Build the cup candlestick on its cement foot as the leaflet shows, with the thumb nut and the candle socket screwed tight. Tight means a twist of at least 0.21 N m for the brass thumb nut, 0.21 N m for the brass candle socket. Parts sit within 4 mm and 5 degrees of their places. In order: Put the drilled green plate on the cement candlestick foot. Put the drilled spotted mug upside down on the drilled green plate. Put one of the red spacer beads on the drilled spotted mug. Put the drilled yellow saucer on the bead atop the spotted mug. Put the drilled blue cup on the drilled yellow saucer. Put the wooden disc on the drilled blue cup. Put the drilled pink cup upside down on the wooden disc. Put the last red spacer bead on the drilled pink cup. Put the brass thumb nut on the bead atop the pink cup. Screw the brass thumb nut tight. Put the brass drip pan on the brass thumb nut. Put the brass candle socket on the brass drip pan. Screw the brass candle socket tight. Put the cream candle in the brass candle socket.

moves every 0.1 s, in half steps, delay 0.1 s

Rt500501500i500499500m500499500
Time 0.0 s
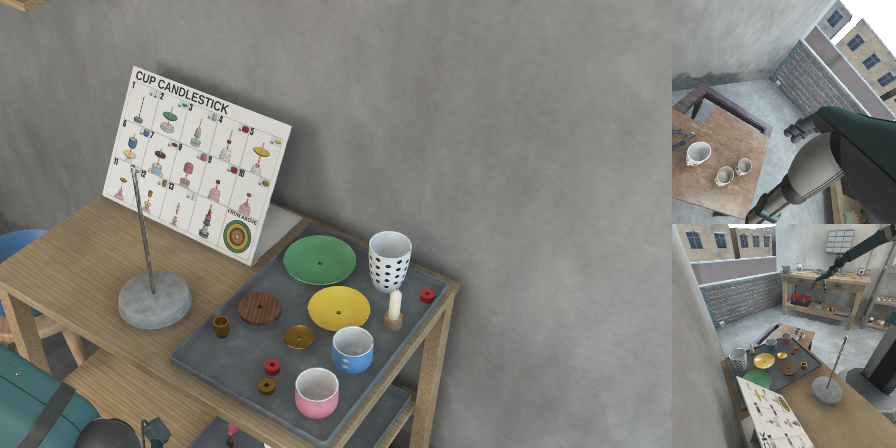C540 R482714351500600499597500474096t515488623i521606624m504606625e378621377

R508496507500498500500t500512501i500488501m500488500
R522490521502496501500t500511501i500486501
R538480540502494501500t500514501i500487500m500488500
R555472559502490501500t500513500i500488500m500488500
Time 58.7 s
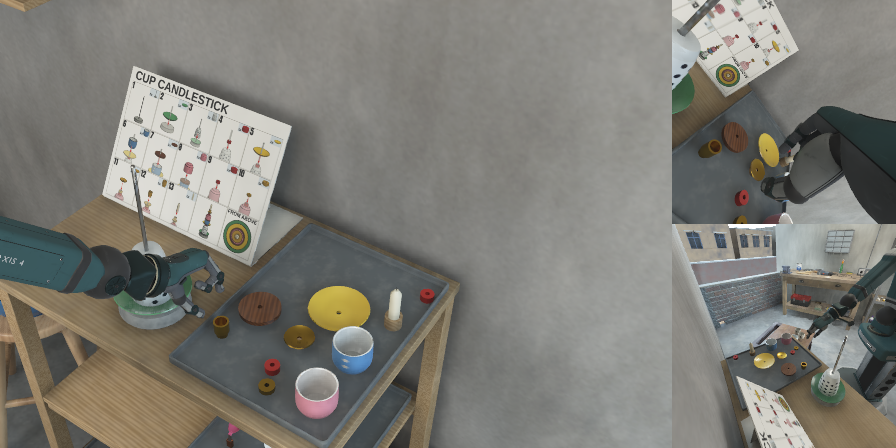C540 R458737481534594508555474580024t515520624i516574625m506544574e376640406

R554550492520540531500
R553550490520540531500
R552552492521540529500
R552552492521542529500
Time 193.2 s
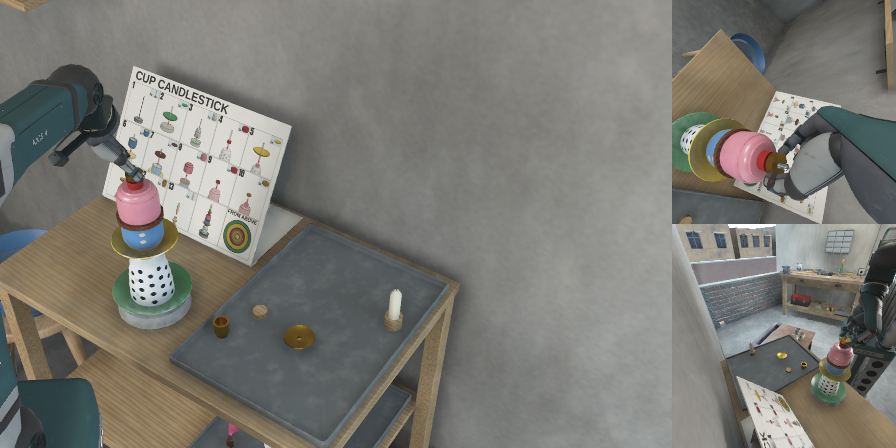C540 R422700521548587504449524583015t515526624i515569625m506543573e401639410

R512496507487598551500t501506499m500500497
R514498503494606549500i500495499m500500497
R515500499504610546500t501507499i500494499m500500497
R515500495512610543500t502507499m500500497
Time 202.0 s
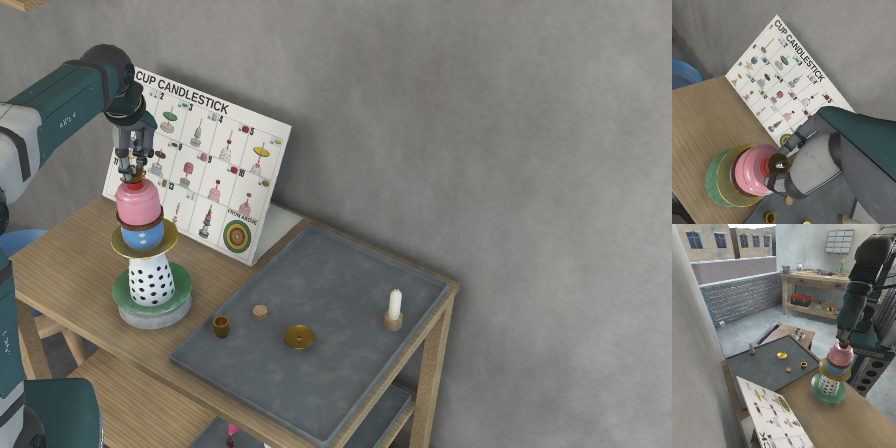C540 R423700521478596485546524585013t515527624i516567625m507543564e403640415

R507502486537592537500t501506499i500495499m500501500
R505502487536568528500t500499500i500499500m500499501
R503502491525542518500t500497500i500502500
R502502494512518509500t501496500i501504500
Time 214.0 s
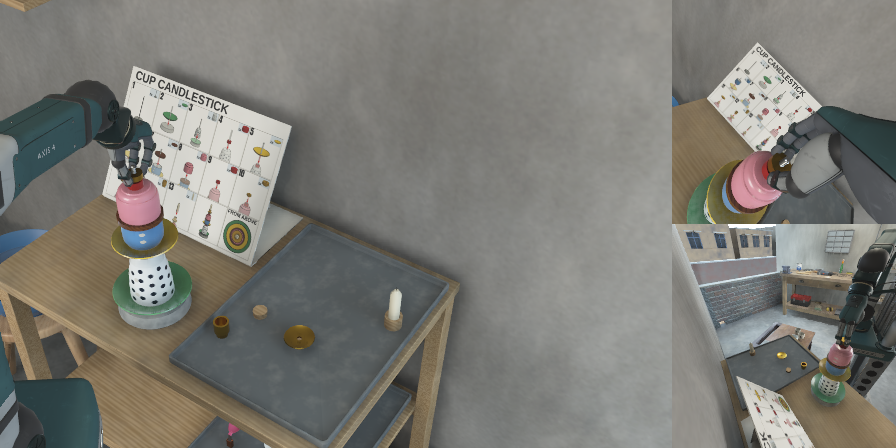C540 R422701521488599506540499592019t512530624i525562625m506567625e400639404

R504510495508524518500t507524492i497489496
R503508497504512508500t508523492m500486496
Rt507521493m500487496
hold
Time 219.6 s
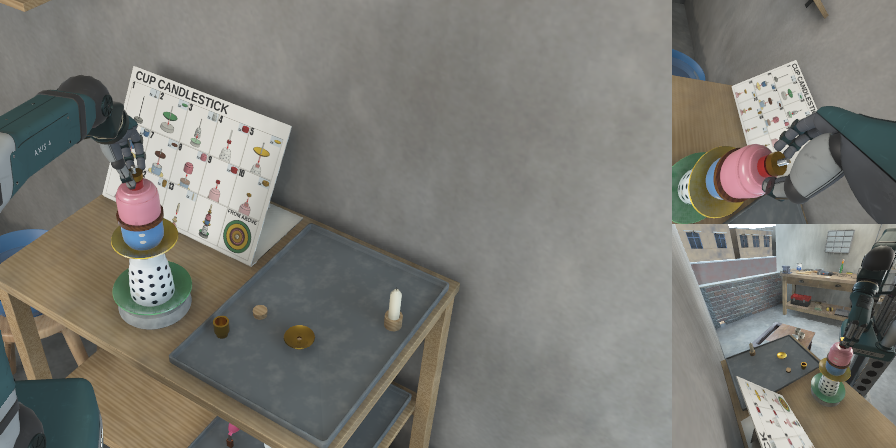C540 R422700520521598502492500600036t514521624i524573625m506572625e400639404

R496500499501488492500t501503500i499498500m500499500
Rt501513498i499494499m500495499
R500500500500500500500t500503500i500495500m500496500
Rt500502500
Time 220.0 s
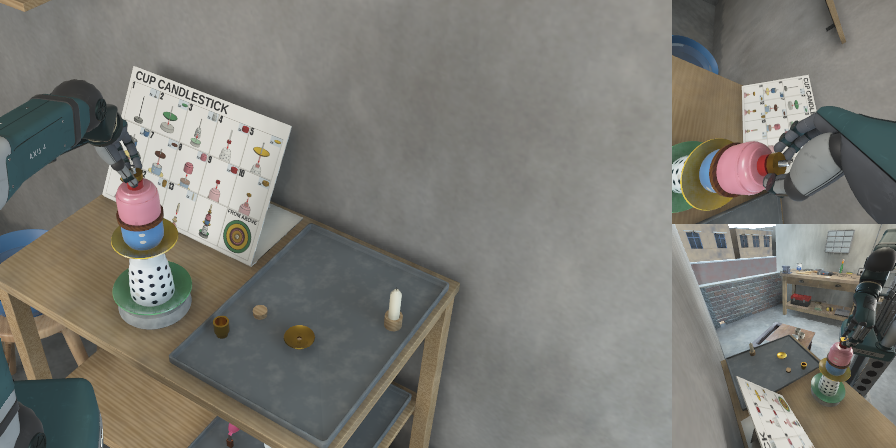C540 R422700520530595506479500598027t515527624i523569625m506569625e400639403

Rt500502500i500499500m500499500
R500502500t501516496i499494498m500494498
Rt503527490i498488496m500488495
Rt503530488i498486495m500486494
R500506500t503530488i498484495m499484494
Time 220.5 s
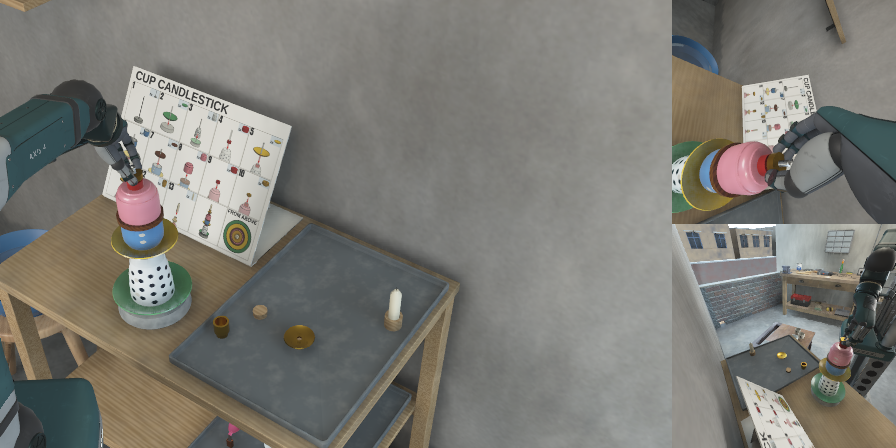C540 R422700520530595506479500598020t516531624i523566625m506567625e400639403

R500510500499504504500
R502510501498514510500t502530487
R504512501497524518500
R506512502498536527500
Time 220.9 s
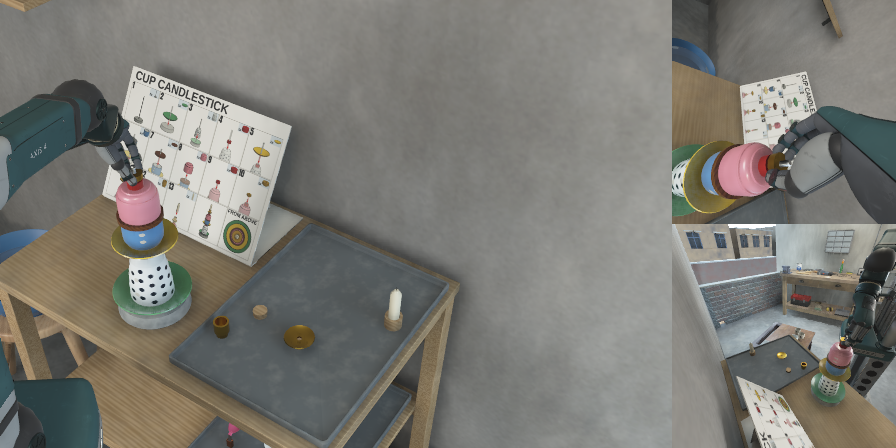C540 R422701520526597504486499599019t515531624i524565625m505566625e400639404

R507512503498546533500
R510510502501552537500
R511510500505554538500t508530487i498488495m500484493
R511510498509556538500
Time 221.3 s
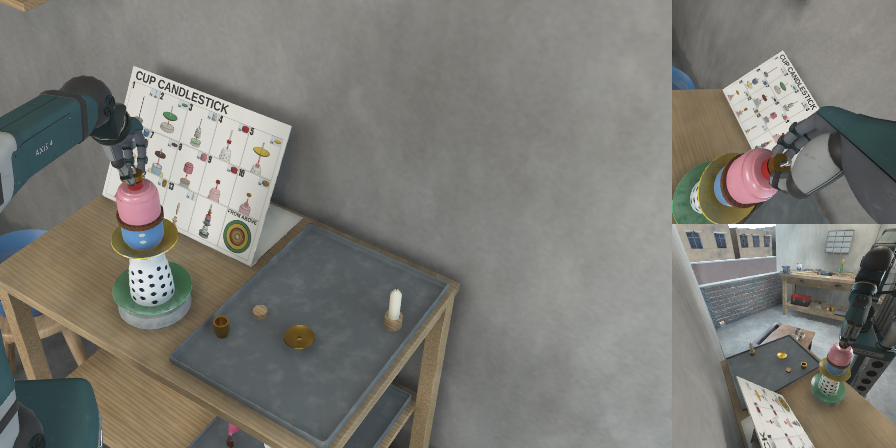C540 R422701521502600501518499598019t510531623i524562624m506568625e400639405

R512512496510552536500t512530487i498489496m499482493
R510510495509538527500
R508510495506524517500t514528488m499480493
R508508496503514510500
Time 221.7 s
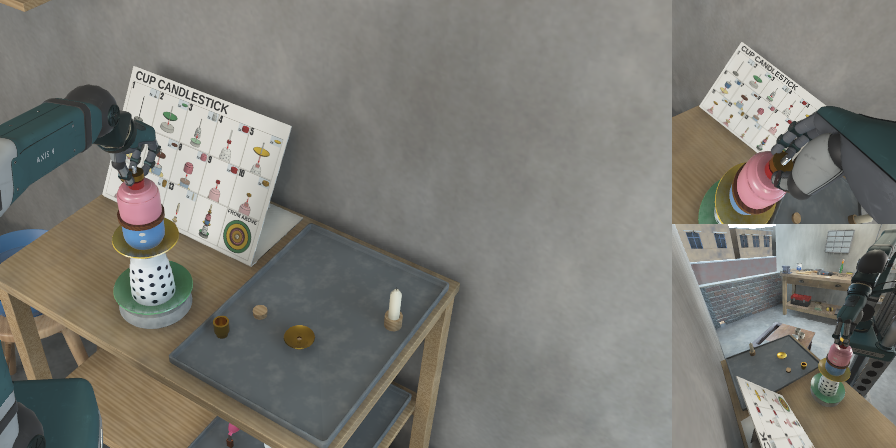C540 R422701521482598511549499587017t508534622i526563625m506570625e400639403

R507508498t515527488i496487495
hold
Rt516527488
Rt512521493i497490497m499484495
Rt504507498i498497499m500494499
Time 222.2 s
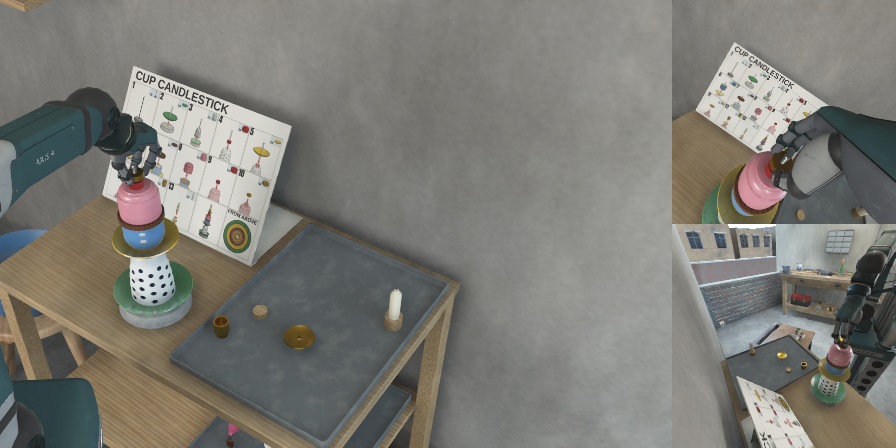C540 R422701521481597512550500586018t510533622i526563625m507569625e400639403

Rt499499500i500501500m500501500
Rt499497500i500503500m500503500
Rt500496500i500505500m500505500
Rt503486501i499511500m500511500
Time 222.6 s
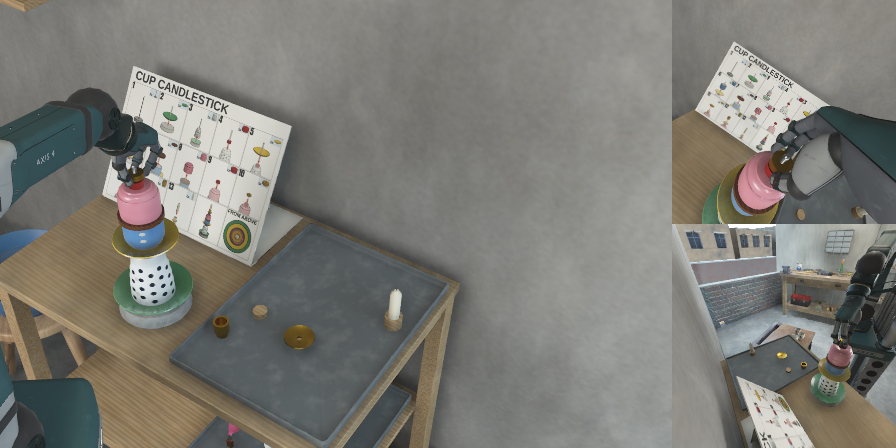C540 R422702521481597511551500586022t509531623i527566625m507571625e400639403

Rt504486501i498512500m500506500
R500500500500500500500t504491501i497508500m500501500
R500500500t503497501i498502500
Ri499499500
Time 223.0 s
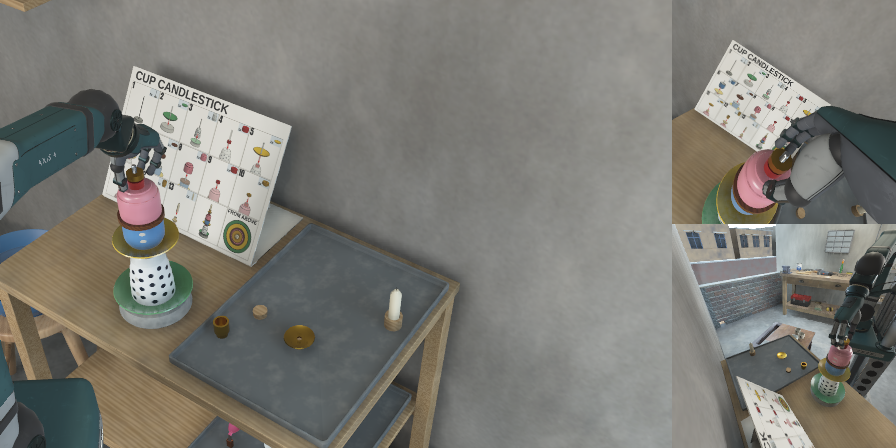C540 R423702520481597511551500586045t513518624i525578625m507579625e400639403

hold
Ri500499500
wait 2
R503478497
R507456494500502500500
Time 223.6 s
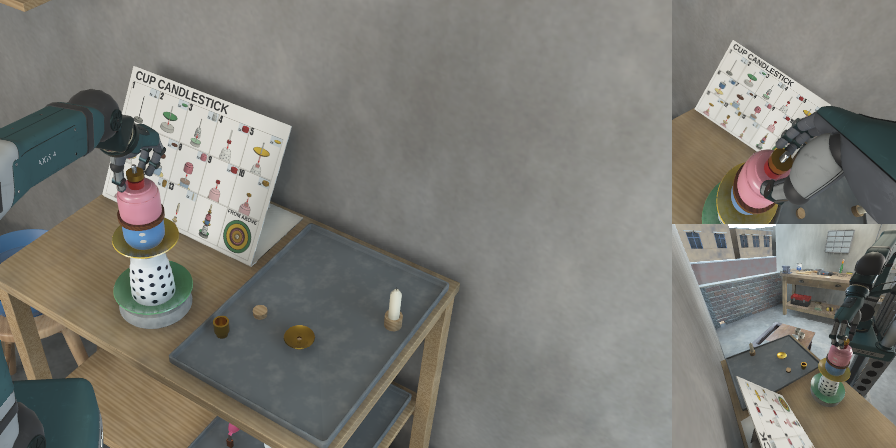C540 R423701520481597511551500586044t514517624i524577625m507577625e400639403

R509448493
R508458495500502500500
R504476500
hold
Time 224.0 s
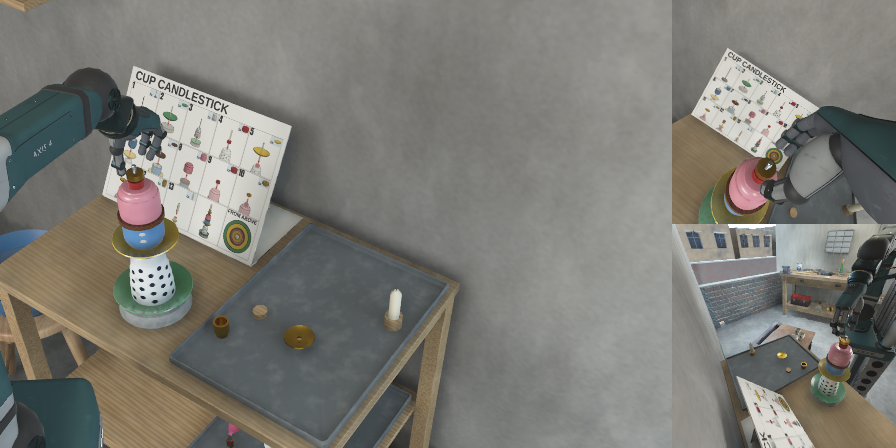C540 R424692519481597512552500585044t515517624i524577625m507577625e399639401

R500500500
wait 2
Rt500497500i499504501m499495498
Rt500488501i497514502m498480488
Rt500478500i495523500m499472472
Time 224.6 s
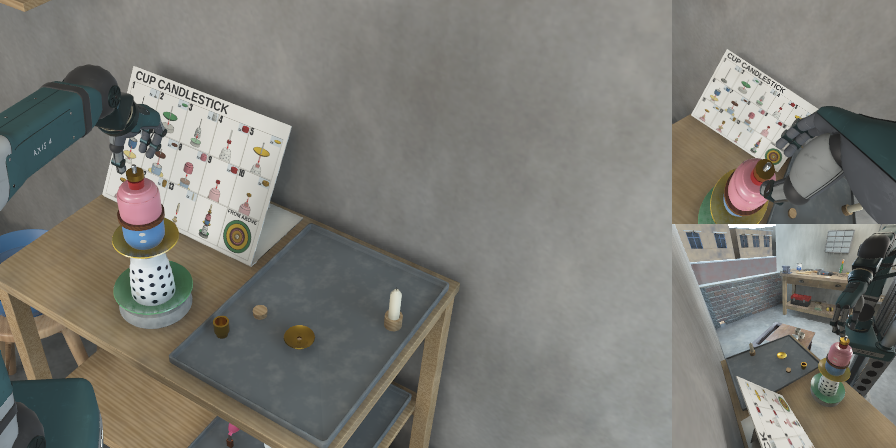C540 R424692519481597512552500585045t514516625i523579626m506574624e399639401

Rt501477499i494522498m500474458
Rt501481498i494515497m502487464
Rm501495482
Rt500496499m500498493
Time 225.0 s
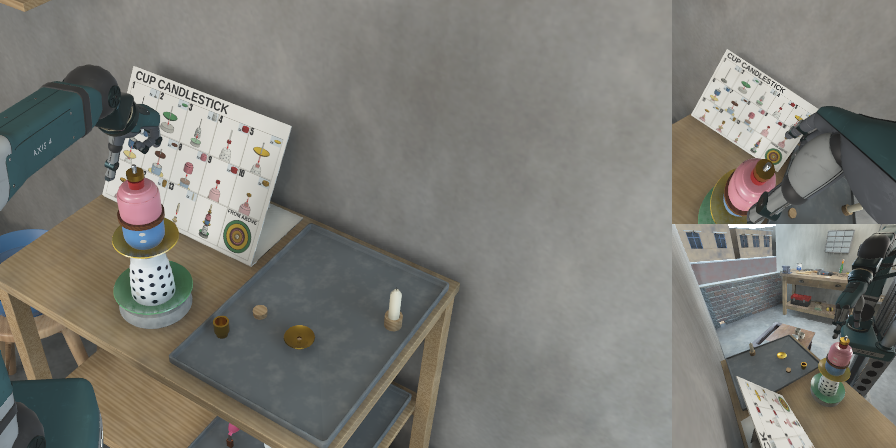C540 R424692519481597512552500585071t515488623i516605624m506544578e399639401

Rm500500496
R503498497t500508501i500495501
R518494487500506500500t500513501i500487501
R539492476500512500500t500513501i500488501
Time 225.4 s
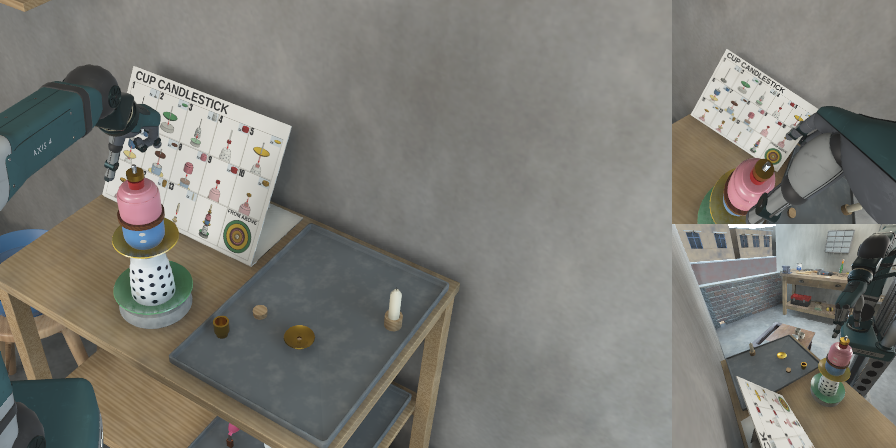C540 R425692519481597512553500585064t515493624i515600626m506544574e399639401

R566496467500518500500t500510500i500492499
R587502460500524500500i500498499
R605520460500528500500t500501500i500501500
R613538459500530500500t500509500i500492500m500500499
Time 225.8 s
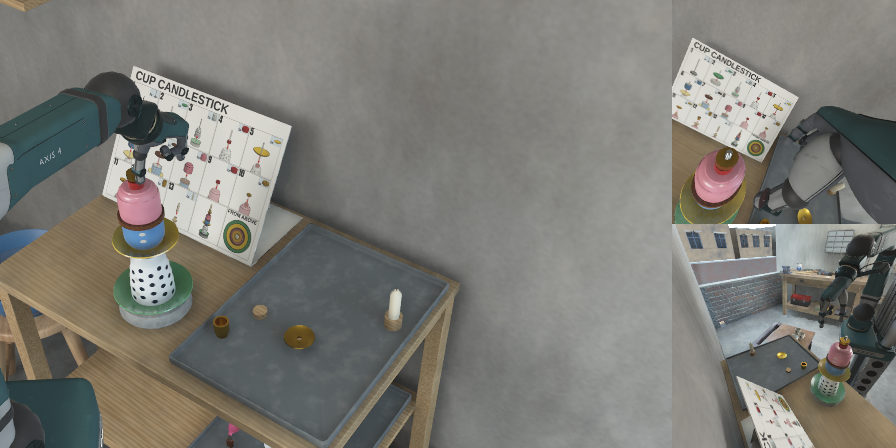C540 R442692511482597515567500575047t515505624i515590625m506544574e398639399

R615556462500528500500t500501500i500499500m500500501
R609568464503528499500t500508500i500492500m500500499
R601584465503524499500t500497500i500502500m500500501
R589594467500522500500
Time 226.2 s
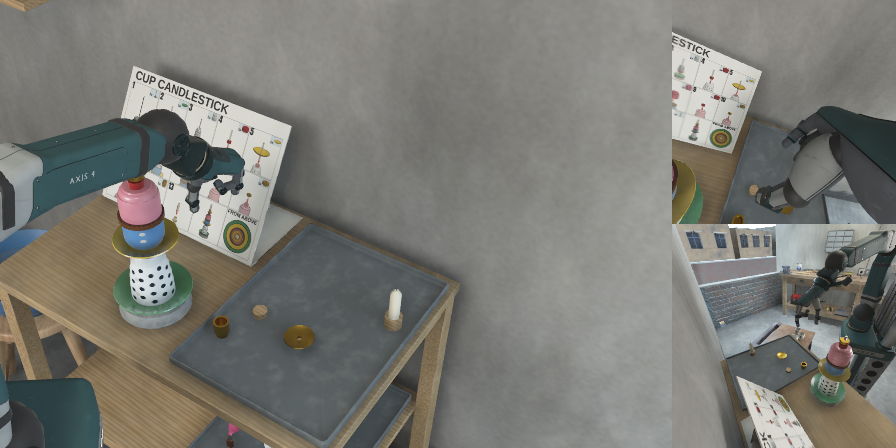C540 R461704506485597519579500562039t515510625i515585626m506544574e400639402

R577604471500518500500
R569612475501516498500
R562616476501514498500
R559616479501512498500
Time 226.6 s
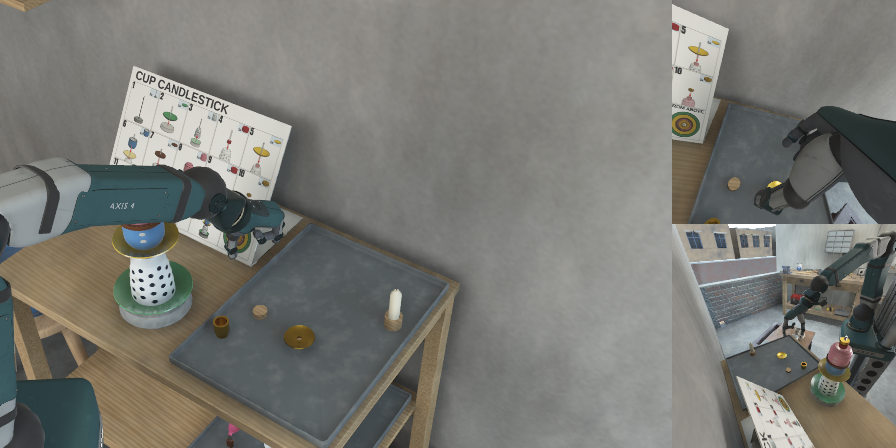C540 R478729501487597521587501550044t515506625i515587626m506544575e409640413

R557616479501512498500
R555614478501512498500
R550604480500512500500
R543590482500510500500
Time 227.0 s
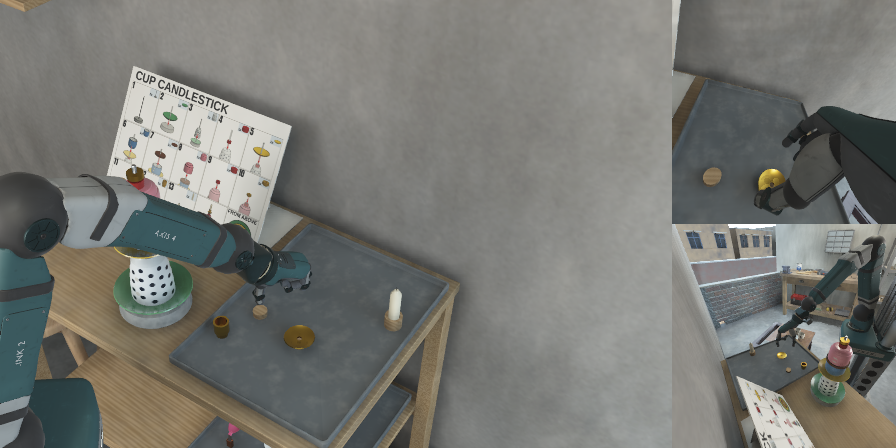C540 R488750498488597523590501544045t515506625i515587626m506544575e419643421

R533568487501506498500
R523546489501504498500
R513522494
hold
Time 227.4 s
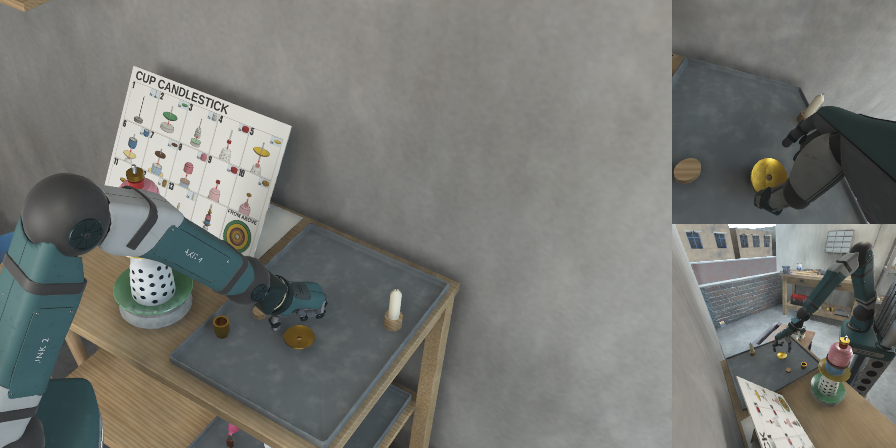C540 R494763496489597523592501540045t515506625i515587626m506544575e429649428

hold
hold
R501516498
R500532500
R500540500
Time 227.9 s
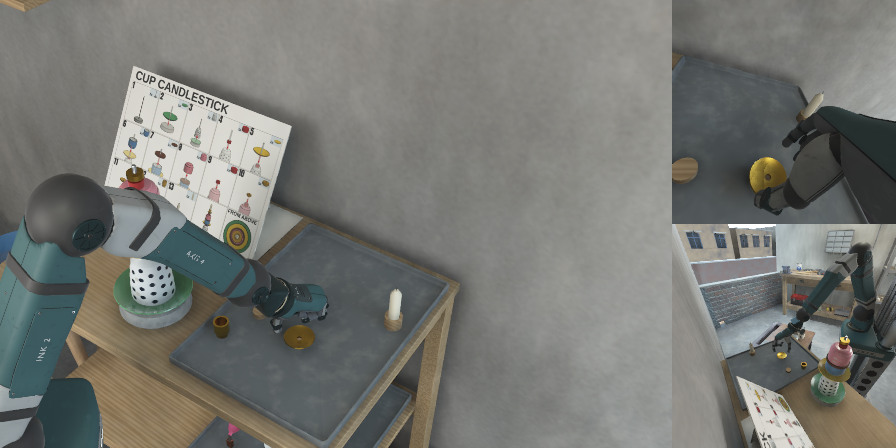C540 R494764496490597523592500540045t515506625i515587626m506544575e430649429

R500540500
R501534498
R500528500
R498516499
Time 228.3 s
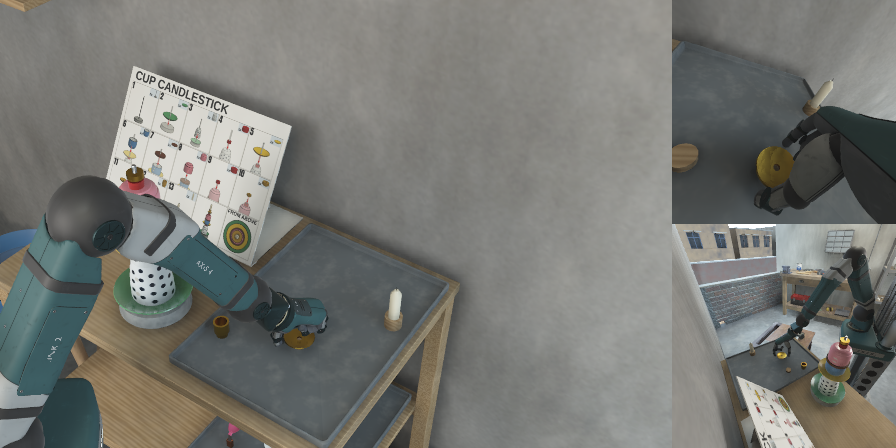C540 R494772496490597523592500540045t515506625i515587626m506544575e434653433

hold
hold
Rt500505500i500495500
Rt500511500i500489500
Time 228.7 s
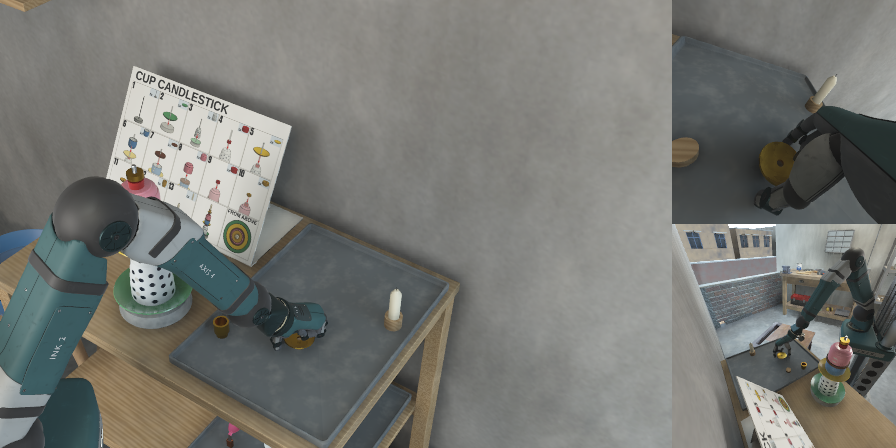C540 R494774496490597523592500540044t515506625i515587626m506544575e435654434

Rt500511500i500489500
Rt500510500i500488500
Rt500508500i500495500
Rt500500499i500498500m500500499
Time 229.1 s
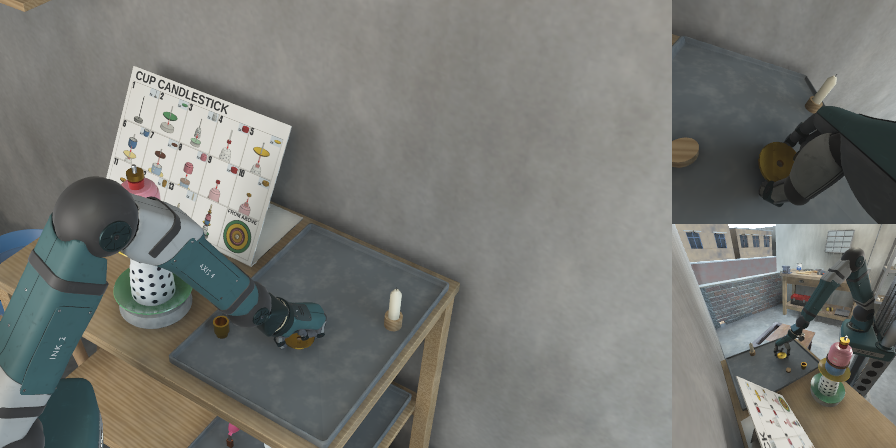C540 R494774496490597523592500540029t515516625i515576626m506544575e435654434

Rt501504499i501494499m500500497
Rt501507499i501489498
Rt501508499i501491498m500500497
Rt500511499i500490499m500500497
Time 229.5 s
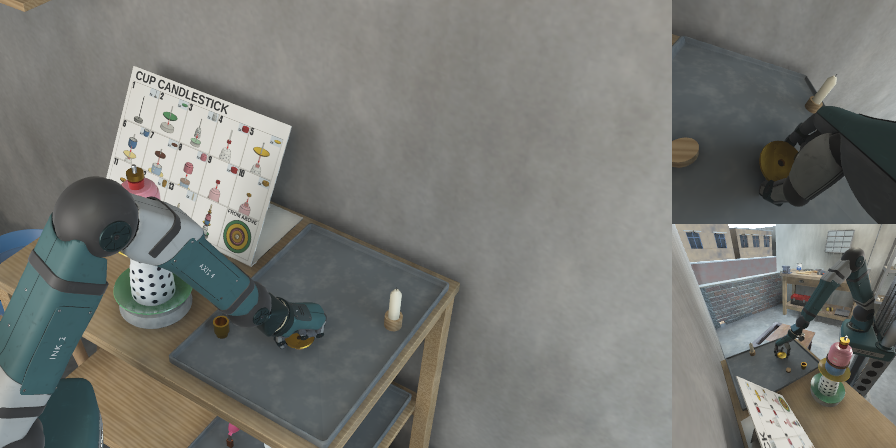C540 R494774496490597523592500540026t516517624i516572625m506544571e435654434

Rt500512499m500500497
Rm500500497
Rm500500497
R500496500t500510498m500500497
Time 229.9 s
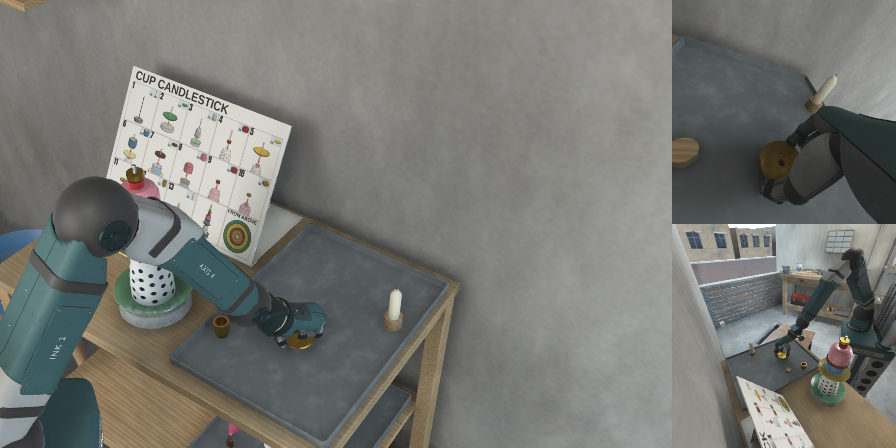C540 R494774496490597523592500540026t515518624i515573625m506544568e435654434

R500476500
R500454500m500500497
R496432500
R488418504500498500500
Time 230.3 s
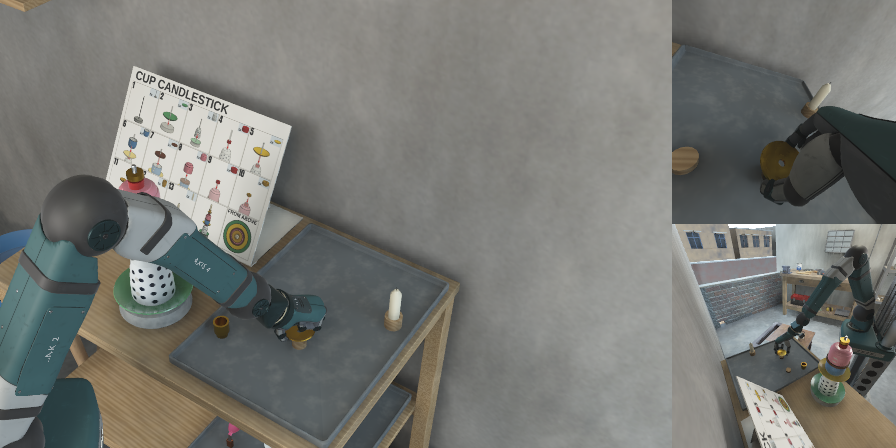C540 R494768496490597523592500540025t515518624i515573625m506544565e433652431

R472412511497494501500i502490498m500501498
R457410518497490501500
R444406524496486500500
R435402527495482502500
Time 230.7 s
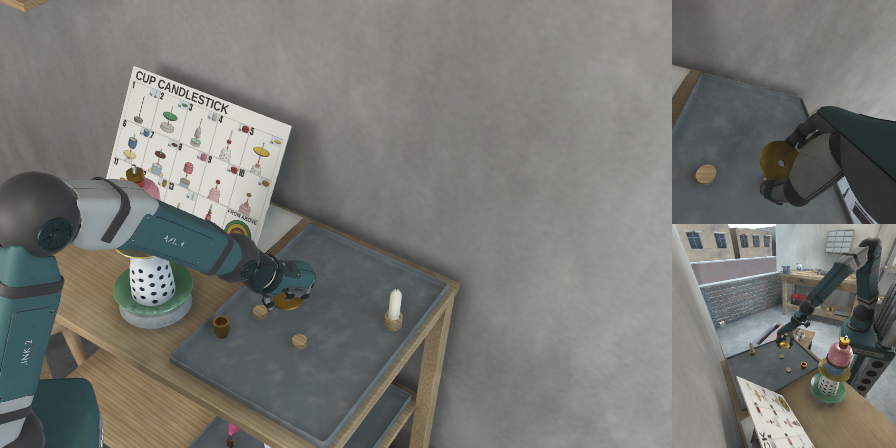C540 R487749498488597522590501545026t515518624i516572625m506545562e422645423

R429398529495482502500
R426396532495480502500
R426396532495480502500
R426396532495480502500
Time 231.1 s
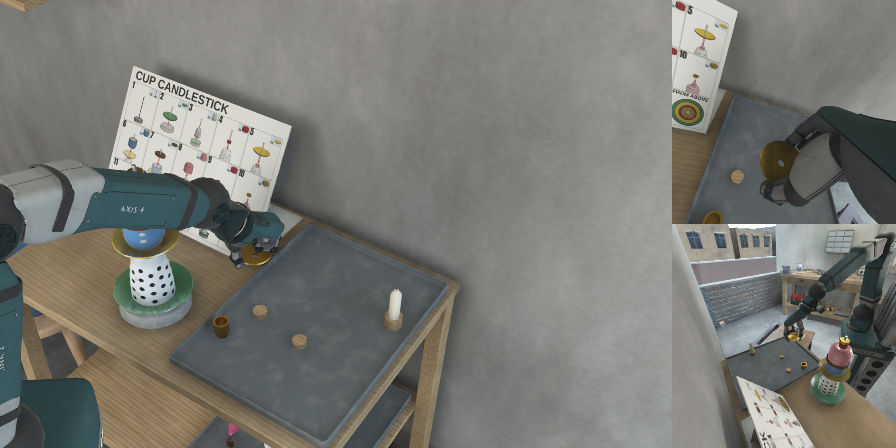C540 R473728503485598516582503556026t515518624i516571625m506545562e410640414

R426398532495480502500
R422400533495480502500
R414406536497478501500
R406416540497476501500
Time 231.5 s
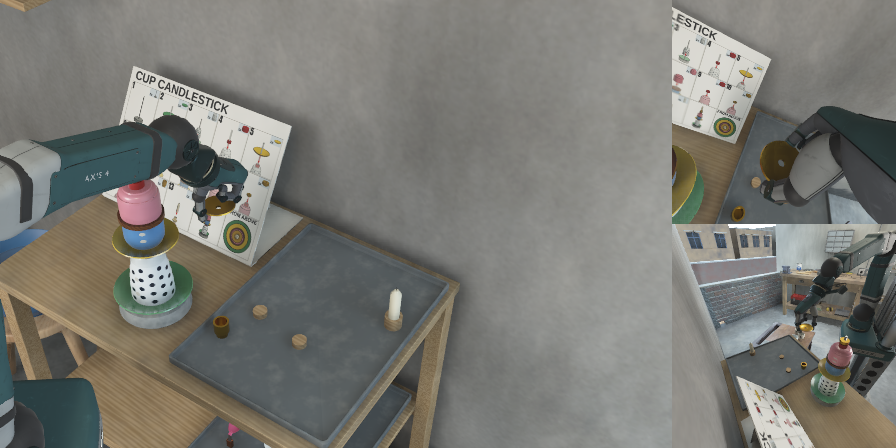C540 R457706509482598510573506568026t515518624i516571625m506545562e403639407

R397434543496472500500
R389452546497470501500
R394474544497474501500
R404490539499478502500
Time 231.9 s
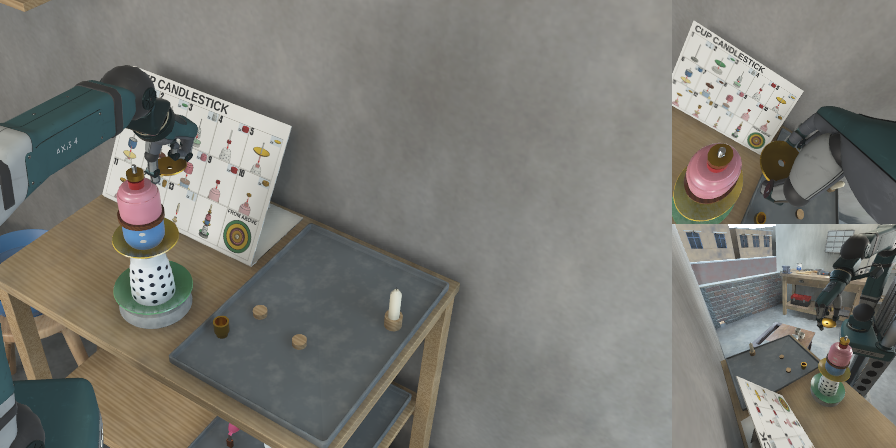C540 R434693517481598504557508582026t515518624i516571625m506545562e401639406

R425502530499482502500t501510499i500492499
R445504522500488500500
R469504514
hold
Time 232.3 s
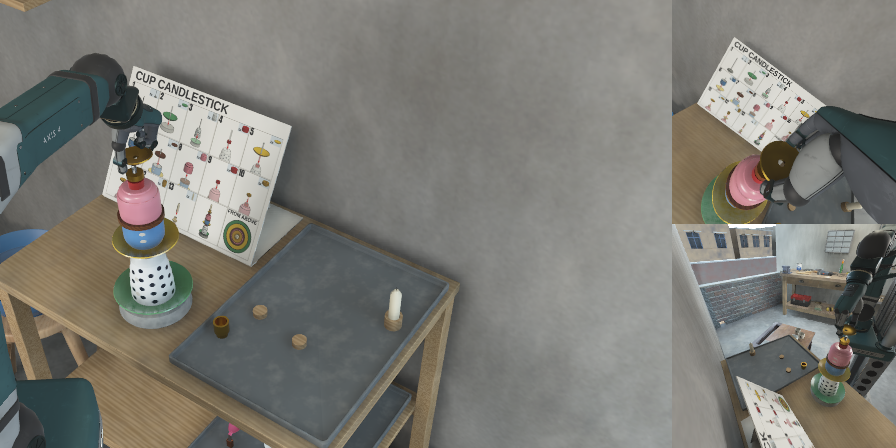C540 R423694521480598502549508587026t515517624i515572625m506545562e401639407

R495500502
R496500499500500500500
R498500499502500501500
R498504499503504503500
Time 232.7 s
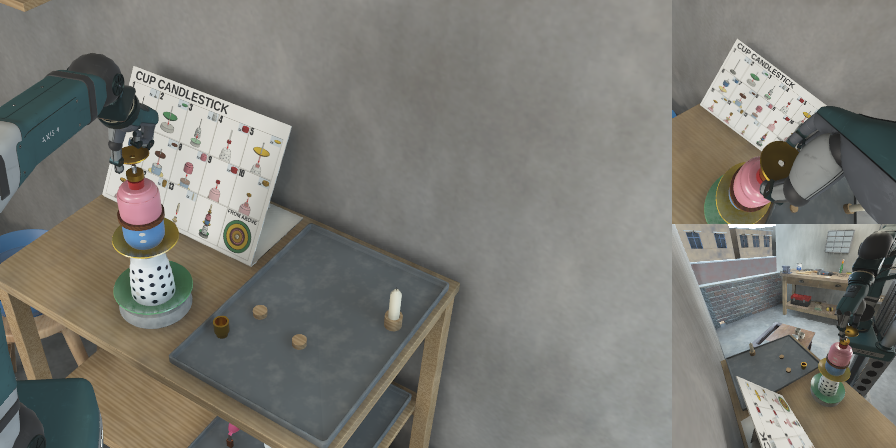C540 R423694521480598502549508587026t515517624i515572625m506545562e401639407

R498508499507508505500
R498510499509510505500
R499510497507510505500
hold
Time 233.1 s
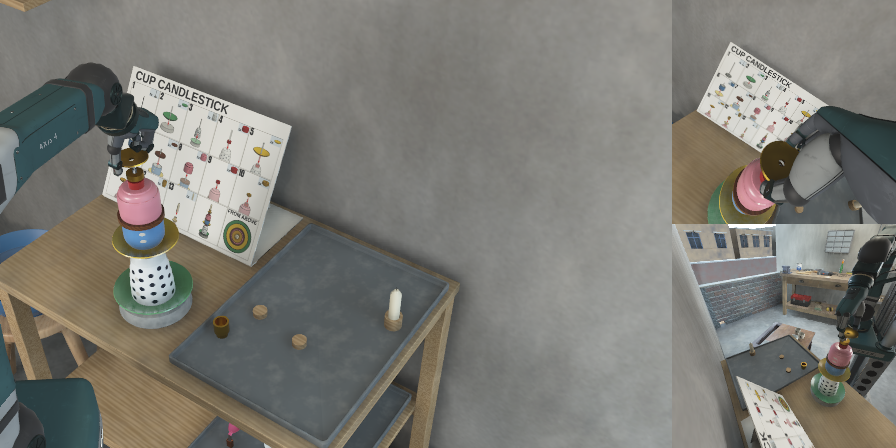C540 R422696521477597508554506584026t515517624i515572625m506545562e400639405

R500500500502502501500
hold
hold
R501500498501498498500
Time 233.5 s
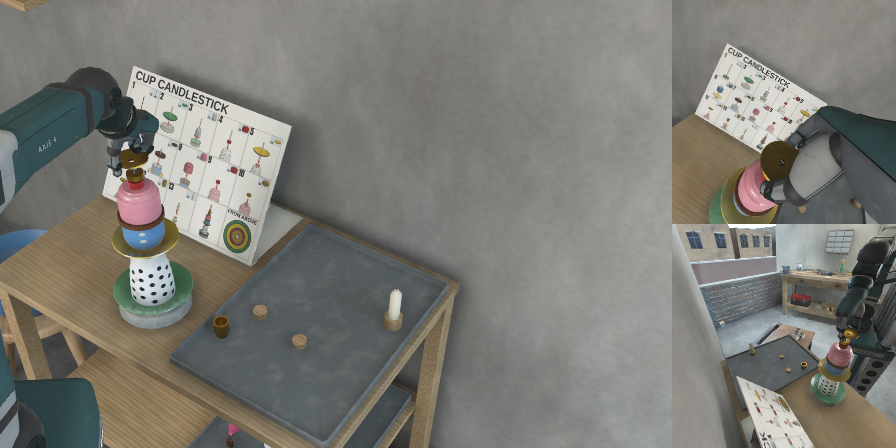C540 R422696521477597509555505583026t515517624i515572625m506545562e400639405

R502500501
R502500501501496498500
R502500501501496496500
R501500498501496496500
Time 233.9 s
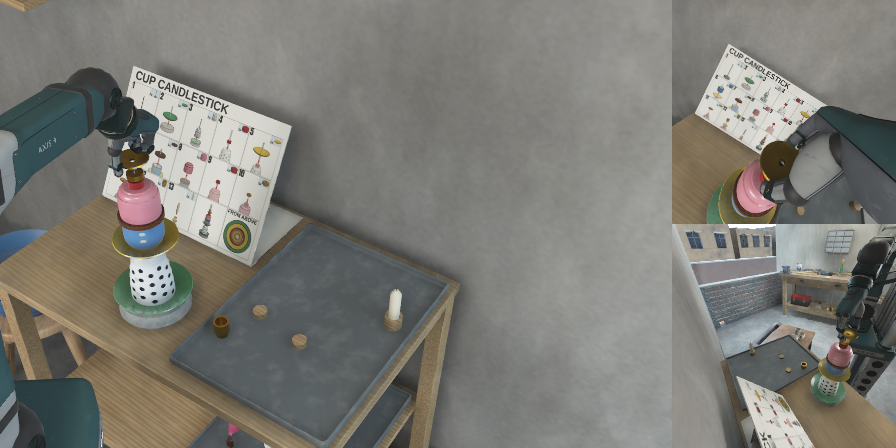C540 R423696522478597509553504585026t515517624i515572625m506545562e400639405

R501500498
R502506501501498498500
R502510501501498498500
R500514500
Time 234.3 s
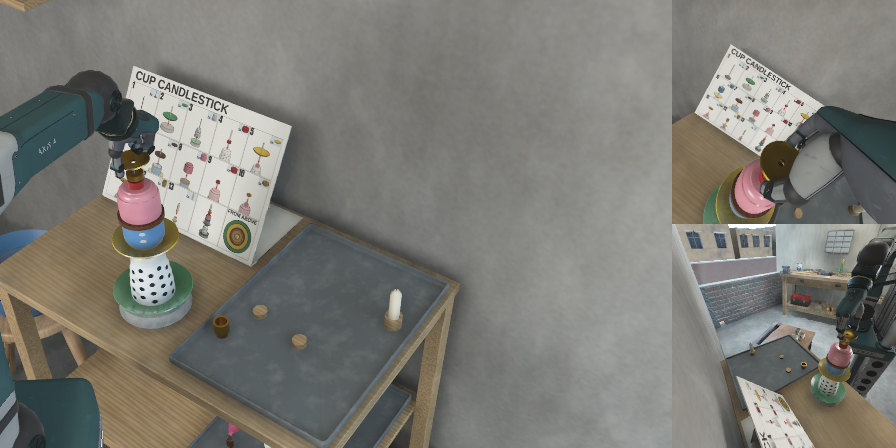C540 R423697522480597510552502586026t515517624i515572625m506545562e400639404

R500514500
R500508500
hold
hold
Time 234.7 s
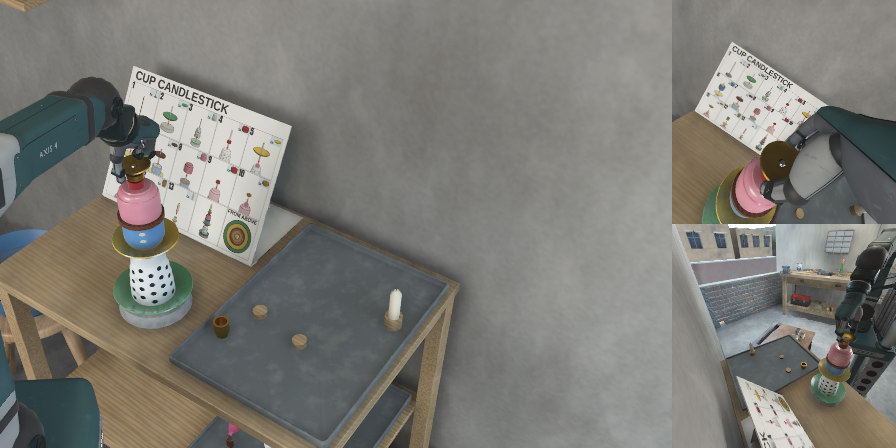C540 R423699522480597510552502586026t515517624i515572625m506545562e400639405

R500508500
R500514500
R500512500
hold
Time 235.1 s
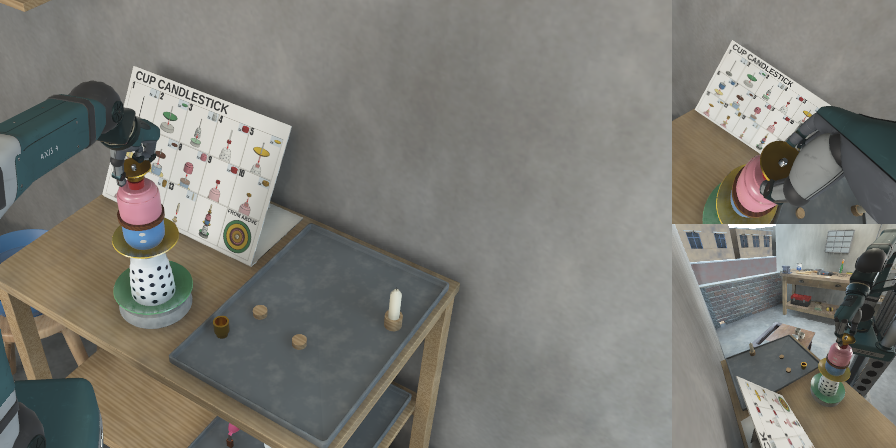C540 R423701522480597510552502586025t515518624i515572625m506545562e400639405

Rt500511499i501491499
hold
Rt500506499i501493499
Rt500502500i500497500
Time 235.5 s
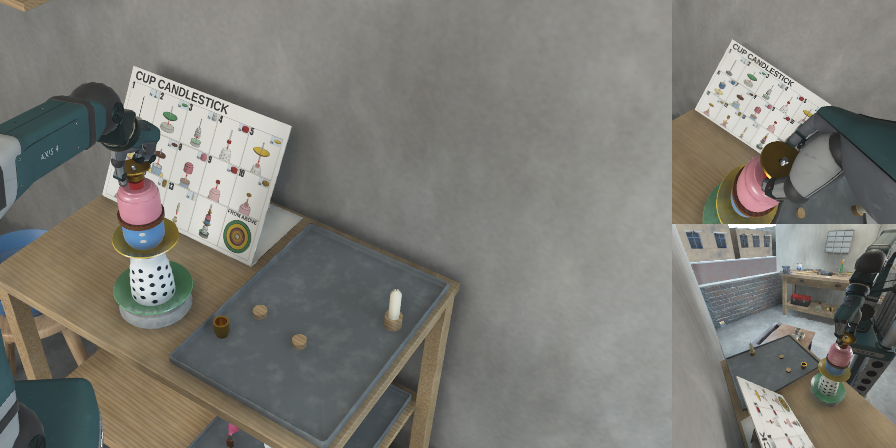C540 R423701522480597510552502586022t515521624i515571625m506545562e400639405

Rt500498500i500501500
Rt501497500i500503500
Rt500495500i500504500
Rt500482500i500519500m500499505
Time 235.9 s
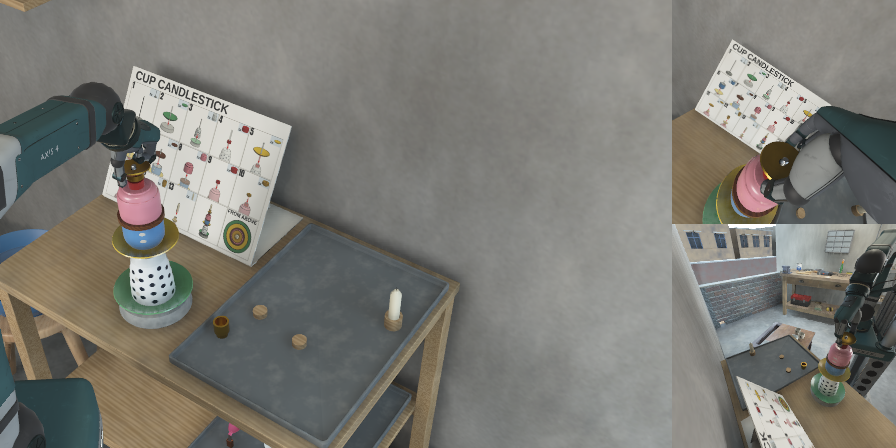C540 R423701522480597510552502586027t515517624i515574625m506545562e400639405

Rm500499506
Rt500489500i500512500m500500506
Rt500497500m500500506
Rm500500506
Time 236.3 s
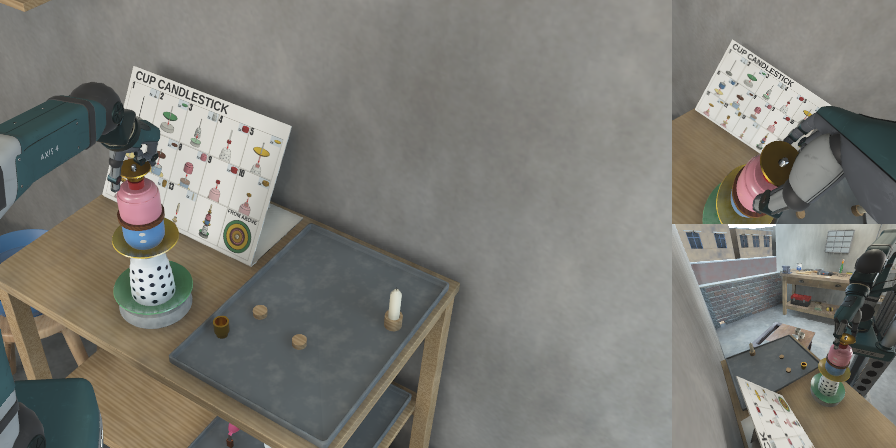C540 R423701522480597510552502586051t515502624i515591626m506544569e400639405

hold
hold
R503476497
R507452494
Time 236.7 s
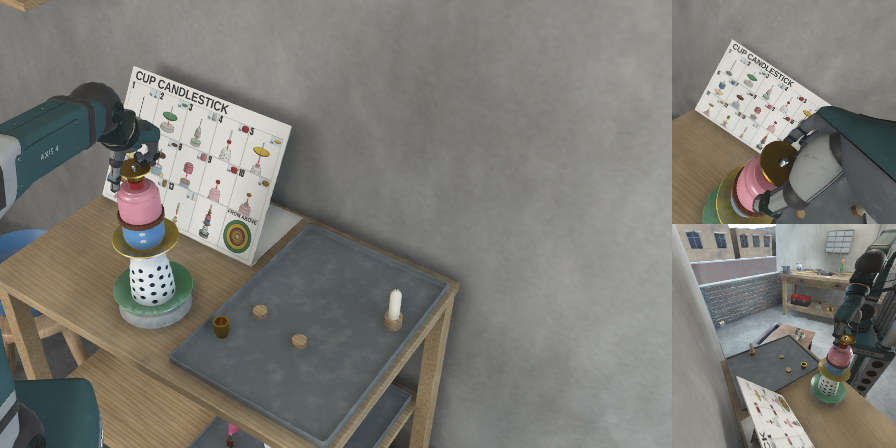C540 R423699522480597510552502586051t515502624i515591626m506544574e400639404

R509446493500502500500
R508456495
R505474498
hold
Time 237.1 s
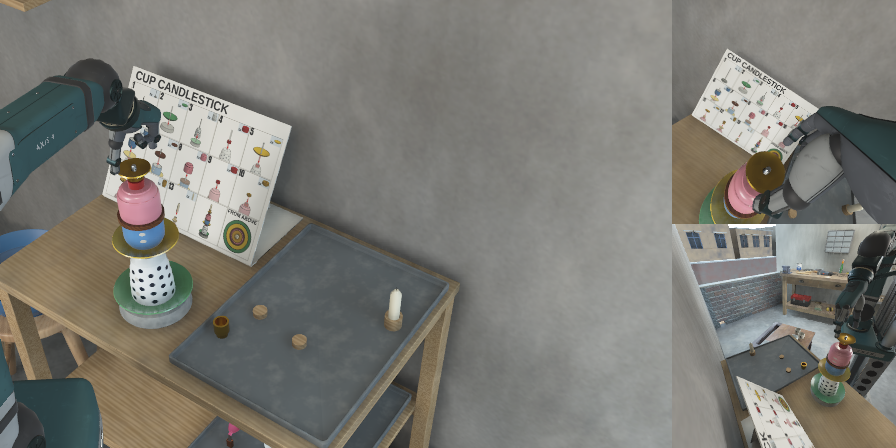C540 R425690521480598510553502585051t515502624i515591626m506544574e400639403

R500498500
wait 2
Rt500499500i502502500m500500504
Rt500494500i504507500m499502521
Rt500489500i506509500m498523542
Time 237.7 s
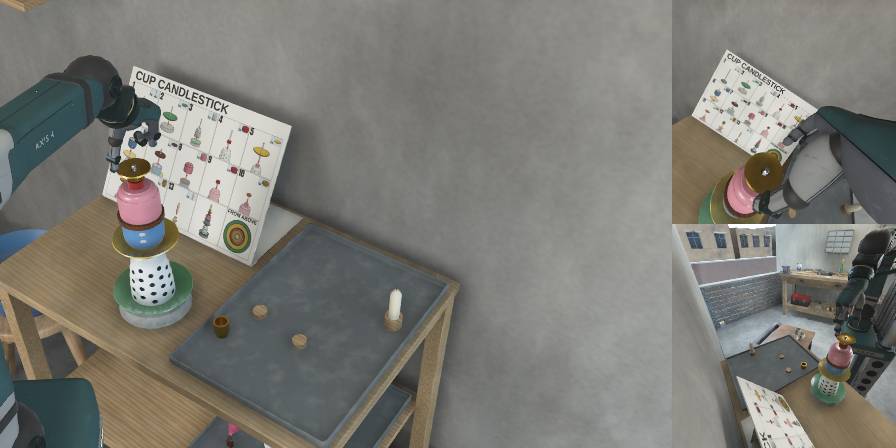C540 R425690521480598510553502585051t515502624i515592626m506544575e400639403

Rt501488499i506509500m500555545
Ri505508499m501553529
Rm502536509
Rm501518499
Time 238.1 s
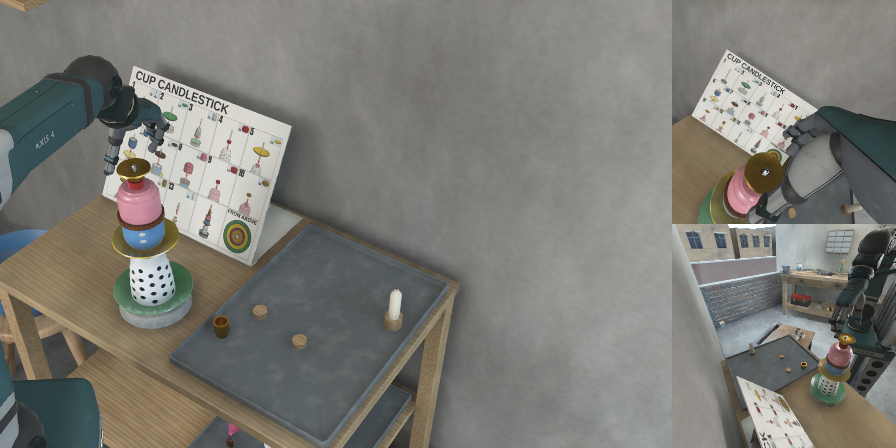C540 R425690521480598510552502585092t515489623i522603625m505589626e400639403

hold
R503500497t500505501i500493501m500495499
R519494488500506500500t500511501i500484501m500488500
R540492474500512500500t499515501m500487500
